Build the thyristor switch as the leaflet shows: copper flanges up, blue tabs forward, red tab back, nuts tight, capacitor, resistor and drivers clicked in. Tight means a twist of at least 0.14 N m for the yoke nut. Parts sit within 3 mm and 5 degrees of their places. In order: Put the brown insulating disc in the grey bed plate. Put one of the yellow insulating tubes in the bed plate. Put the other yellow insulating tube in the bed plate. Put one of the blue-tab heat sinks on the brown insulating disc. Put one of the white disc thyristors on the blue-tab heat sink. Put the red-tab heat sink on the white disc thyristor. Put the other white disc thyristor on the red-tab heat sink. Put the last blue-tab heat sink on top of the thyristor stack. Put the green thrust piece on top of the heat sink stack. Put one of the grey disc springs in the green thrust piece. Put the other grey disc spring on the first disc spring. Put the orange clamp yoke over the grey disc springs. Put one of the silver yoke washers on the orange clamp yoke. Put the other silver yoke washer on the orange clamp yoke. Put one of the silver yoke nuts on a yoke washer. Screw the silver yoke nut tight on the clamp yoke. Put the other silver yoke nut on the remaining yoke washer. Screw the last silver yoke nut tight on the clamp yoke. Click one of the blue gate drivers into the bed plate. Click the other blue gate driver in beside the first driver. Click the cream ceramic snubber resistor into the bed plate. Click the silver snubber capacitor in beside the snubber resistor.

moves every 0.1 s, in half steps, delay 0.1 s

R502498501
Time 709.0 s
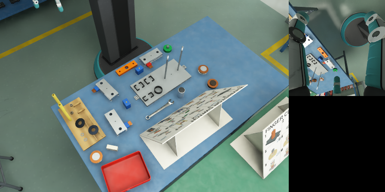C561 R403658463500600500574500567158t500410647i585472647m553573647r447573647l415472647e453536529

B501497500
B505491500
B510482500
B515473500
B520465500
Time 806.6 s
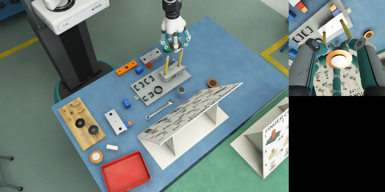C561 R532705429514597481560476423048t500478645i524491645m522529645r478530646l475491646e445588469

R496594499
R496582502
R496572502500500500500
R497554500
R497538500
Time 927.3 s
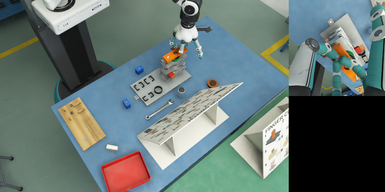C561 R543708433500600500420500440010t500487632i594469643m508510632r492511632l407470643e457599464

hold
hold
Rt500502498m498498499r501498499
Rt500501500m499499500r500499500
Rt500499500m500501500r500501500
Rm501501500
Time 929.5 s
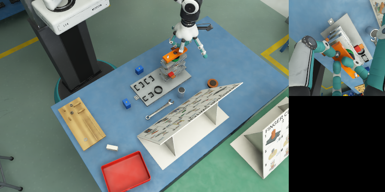C561 R543703433500600500420500440020t500482632i612464630m511515632r490514632l388464631e454596465

R449460458500486500500
R428486442500480500500
R417510431500478500500
R412528427500476500500
R411538426499476502500
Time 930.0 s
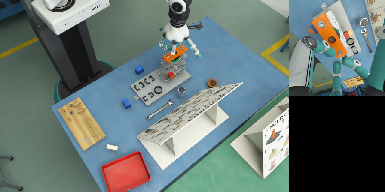C561 R526698418501600500431501427020t500482632i612463629m511515632r490514632l388464630e444590460

R412540427499476502500
R412542427500474500500
R411542426500474500500
R409540427499476502500
R411540429499476502500
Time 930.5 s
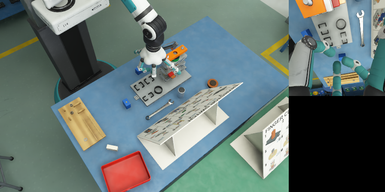C561 R502710397501600500451501413020t500482632i612463629m511515632r490514632l388464630e437589450

R412540427500476500500
R412542427500476500500
R412542427497474500500
R412540427497474500500
R412540427499476502500
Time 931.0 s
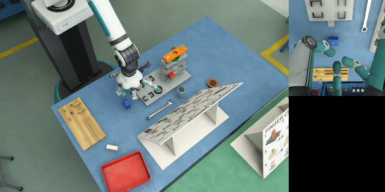C561 R478722377500600500473500404020t500482632i612463629m511515632r490514632l388464630e430594438

R413542426500476500500
R412542427500476500500
R412540427497476500500
R412542427497474500500
R414542428499474502500
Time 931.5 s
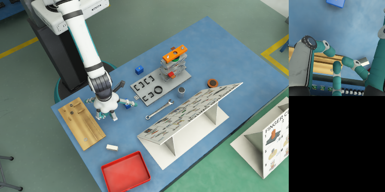C561 R454734357500600500496500400020t500482632i612463629m511515632r490514632l388464630e422603423

R417540431499476502500
R421536436498478499500
R432532445498482499500
R444530454499486502500
R464526472499490502500
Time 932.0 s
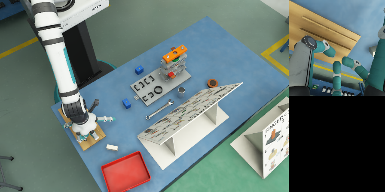C561 R433745339501600501517501401020t500482632i612463629m511515632r490514632l388464630e414615412

R479522484499494502500
R492512494
hold
R500498503498500499500
hold
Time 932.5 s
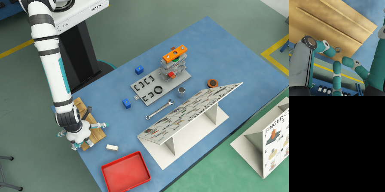C561 R429749335500600500521500402020t500482632i612463629m511515632r490514632l388464630e412618410

hold
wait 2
R500498503
R502498504
hold
hold
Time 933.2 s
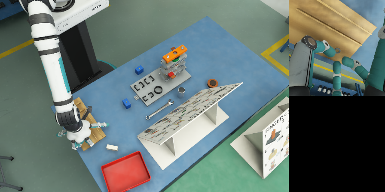C561 R430749336500600500521500402020t500482632i612463629m511515632r490514632l388464630e413618410

hold
R499510502
R500524503
R500526503
R500518500
R499508502
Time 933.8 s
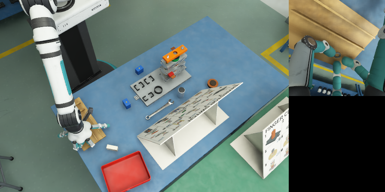C561 R430754336500600500521500402020t500482632i612463629m511515632r490514632l388464630e413621408

R499502502
Rt500501500m499499500r501499500
Rt500505500m497496500r503496500
hold
Rt500505500m497496500r503496500
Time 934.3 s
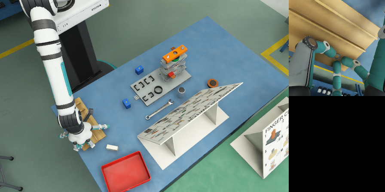C561 R430754335500600500521500402013t500485632i612463629m509512632r492512632l388464630e413622408

Rt500505500m497496500r503496500
Rt500505500m497496500r503496500
Rt500501499m500499499r500499499l499499499
Rt500503497i497501503m498498497r502498497l501500501
Rt500503496i494502505m498497496r502497496l504501504
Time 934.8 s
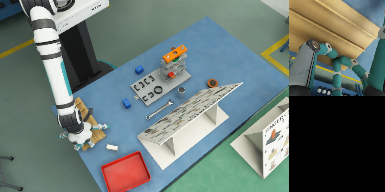C561 R430754336500600500521500402010t500487633i612463630m508511633r493510633l388464630e413622408

Rl507502506
Ri494502505l507502506
Ri494502505r502498498l505502504
Ri494502505l504501503
R500496503i494502504
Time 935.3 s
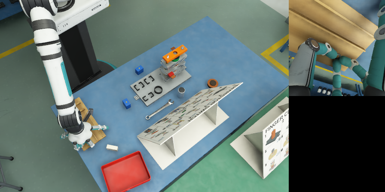C561 R430754336500600500521500402010t500487632i603466637m508511632r493510632l397467637e413622408

R502482504i495502504l503501502
R505466506500498500500
R523458523500494500500i496501502l503501502
R544456541500488500500i501500499l503501502
R564454557499482502500
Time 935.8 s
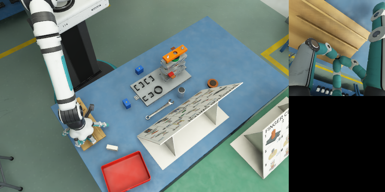C561 R435747340500600500526500403010t500487632i597468642m508511632r493510632l400468640e415614413

R577454570500478500500i499500500m498498498l502501501
R584452575500476500500
R582452574500476500500l502501501
R581452575503476500500i496501502l503501501
R582452576503476500500
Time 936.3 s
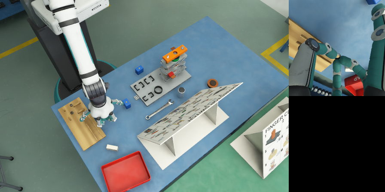C561 R458734360500600500547500412010t500487632i595469642m508511633r493510632l404469641e425601427

R584452575501476498500l503501502
R584452575501476498500
R581452575500476500500
R581452575500476500500
R582452574503476500500
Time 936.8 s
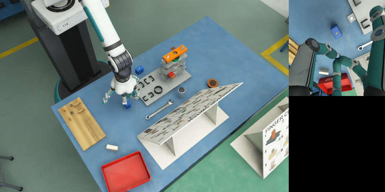C561 R481721381500600499566500425010t500487632i593469643m508511633r493510632l406470643e432592442

R582452574503476500500
R582452574501476498500
R581452575501476498500
R582452574501476498500
R581454572501476498500
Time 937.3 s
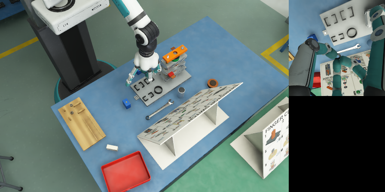C561 R505708401500600499582500442010t500487632i593469643m508511633r493510632l406470643e438588454

R576456569501476498500
R571462565500478500500
R560478556500482500500
R547496544503486500500
R528512526503492500500
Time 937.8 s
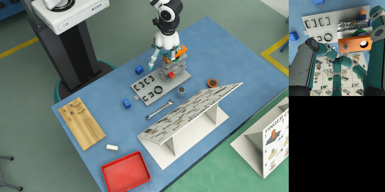C561 R523701418499600500591501459010t500487632i593469643m508511633r493510632l406470643e444590460

R511520511501496498500
R500516503
hold
hold
R497496500
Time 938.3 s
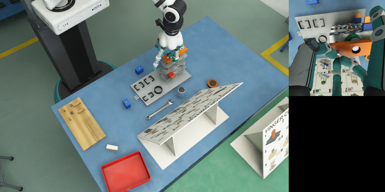C561 R525704419500600500592500460010t500487632i593469643m508511633r493510632l406470643e446591460

hold
hold
R496498499
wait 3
R496498499
R496498499498500499500
R496500499
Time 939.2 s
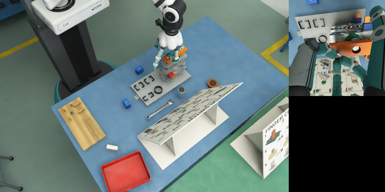C561 R525704419500600500592500460010t500487632i593469643m508511633r493510632l406470643e446591460

R497504500
R497508500
R497508500
R497508500
R497508500
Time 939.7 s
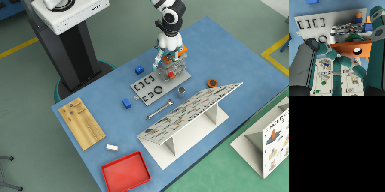C561 R525706419500600500592500460010t500487632i593469643m508511633r493510632l406470643e447592460

R497508500
R497508500
R497506500
hold
hold
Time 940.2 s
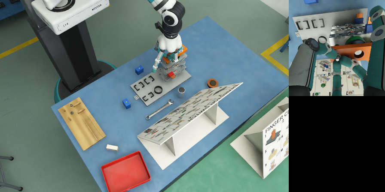C561 R525709419500600500592500460010t500487632i593469643m508511632r493510632l406470643e447592459

Rt500502498r501498498
Rt500501499m499499499r500499499
Rt500499500m500501500r500501500
Rm501501500r500501500
Rt500499500r499501500
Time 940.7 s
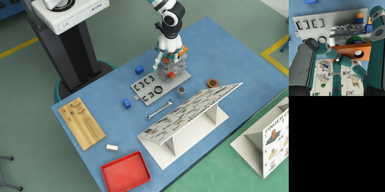C561 R525709419500600500592500460010t500487632i593469643m508511632r493510632l406470643e447592459

Rt500498500m501502500r499502500
Rt500496500m502503500r498503500
Rt500496500m502503500r498503500
hold
hold
hold
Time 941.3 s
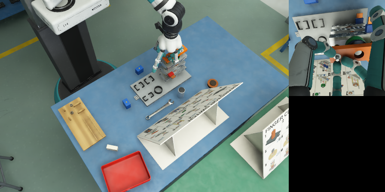C561 R525709419500600500592500460019t500482632i593469643m510514632r490514632l406470643e447592459

hold
R497476500i517495489l482494487
R494456498
R479454494500508500500l484494487
R461466488500516500500i508498493
R436490481500528500500l497499497
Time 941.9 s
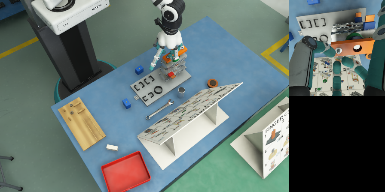C561 R523702419500600500591500458019t500482632i609465633m510515632r490514632l390464632e444590461

R415514472500538500500i503499497m500499500
R399532467500546500500
R391540464500550500500
R389542464500550500500
R390542466500548500500
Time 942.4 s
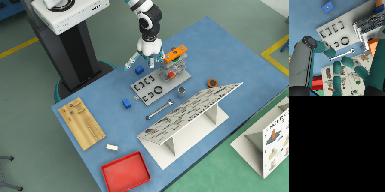C561 R497708410501600500566499424019t500482632i613464629m510514632r490514632l387463629e431583458

R391542464500548500500
R391542464499550502500
R390542466499550502500
R389542464500550500500
R389542464500548500500
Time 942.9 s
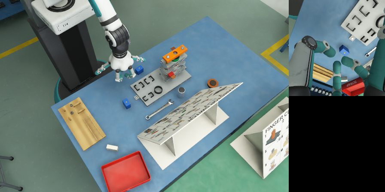C561 R467720400501600500523500403019t500482632i613464629m510514632r490514632l387463629e422582452

R390542466499548502500
R391542464500550503500
R391542464502550501500
R391542464499550502500
R390544466499548502500
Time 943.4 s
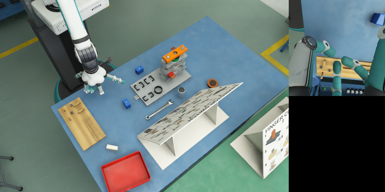C561 R437732390501600501476501403019t500482632i613464629m510514632r490514632l387463629e413585440

R394542466499546502500
R400538469499544502500
R414534474499540502500
R432530477499532502500
R454528485499520502500
